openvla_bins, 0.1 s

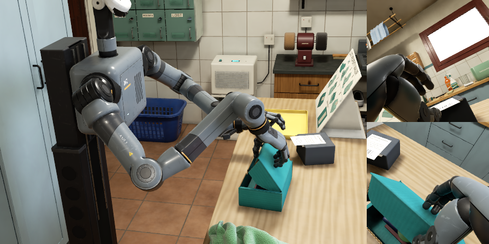R 267 108 1499, -13 73 67, 98 17 1, 48, tips 17 13 124, 26 76 125, 6 78 124, -15 75 121. L 351 37 1747, 84 53 -9, -48 82 32, 33, tips 17 -22 124, 26 -72 125, 6 -72 124, -13 -40 67. Base. Camera 1688, -5 -92 -39

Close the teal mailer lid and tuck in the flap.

125 131 130 123 133 118 71 127 126 128 128 129 128 128 128 128 128 128 128 128 128 128 128 128 128 88 128 128 128 128 128 128 128 128 128 128 128 128 128 128 128
